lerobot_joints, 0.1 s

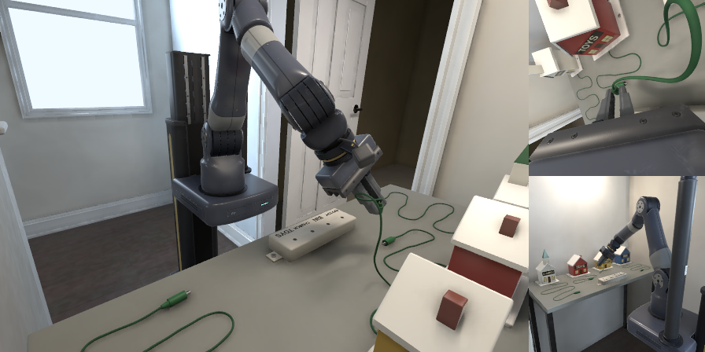R joints 13 33 86 47 55 -30, 581 14 105, 36 53 -77, -4 -81 -58, 11. Torso joints 387. Base. Camera 797 -435 309, -73 61 -33, 63 77 3
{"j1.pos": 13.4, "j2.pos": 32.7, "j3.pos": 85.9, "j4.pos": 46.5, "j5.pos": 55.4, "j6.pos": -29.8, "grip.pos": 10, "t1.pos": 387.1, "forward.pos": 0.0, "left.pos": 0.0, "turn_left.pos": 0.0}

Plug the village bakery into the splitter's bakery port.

{"j1.pos": 10.6, "j2.pos": 25.8, "j3.pos": 96.0, "j4.pos": 47.1, "j5.pos": 46.0, "j6.pos": -47.1, "grip.pos": 0, "t1.pos": 387.1, "forward.pos": -0.1, "left.pos": 0.1, "turn_left.pos": 0.0}
